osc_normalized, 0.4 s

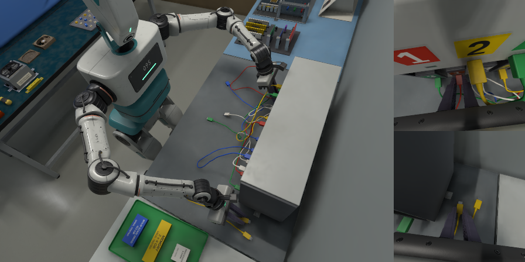R 680 -306 17, 54 7 -84, 12 -99 0, 16. L 621 269 64, 40 1 -91, 0 -100 -1, 16. Base. Camera 712 -481 968, -33 41 -85, 88 46 -13

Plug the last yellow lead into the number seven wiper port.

[-0.045, -0.004, 0.109, -0.001, -0.001, -0.008, 1.00, 0.000, -0.001, 0.000, 0.012, -0.005, 0.001, 0.53, 0.000, 0.000, 0.000]
